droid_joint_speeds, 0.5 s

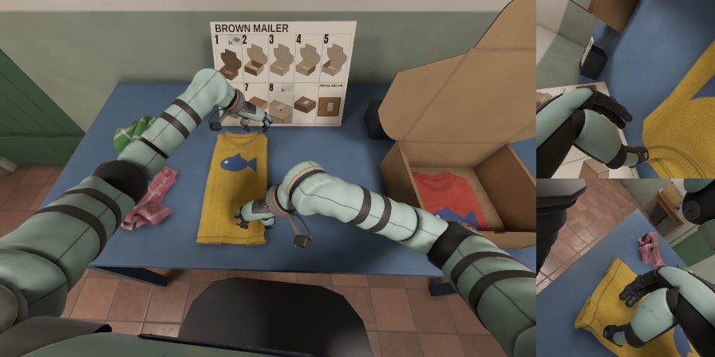R joints 45 24 -57 119 77 -88 22, 303 58 66, 0 0 -100, 3 100 0, 37, tips 12 15 104, 18 65 105, 3 64 105. L joints 55 25 -28 66 89 -81 -36, 611 98 67, 23 4 -97, -15 99 0, 37, tips 13 -14 104, 17 -64 105, 3 -64 105. Torso joints 254. Base. Head 6 52. Camera 126 7 566, 52 6 -85, 10 -100 -1

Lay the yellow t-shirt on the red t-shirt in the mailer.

[0.01, -0.04, 0.10, 0.02, -0.21, -0.17, 0.55, 0.53, 0.000, 0.000, 0.000, 0.000, 0.000, 0.000, 0.000, 0.000, 0.000, -0.26, 0.30, 0.02, 0.66, -0.15, -0.07, 0.92, 0.53, 0.000, 0.000, 0.000, 0.000, 0.000, 0.000, 0.000, 0.000, 0.000, 0.000, 0.000, 0.000, 0.000, 0.00, 0.00]
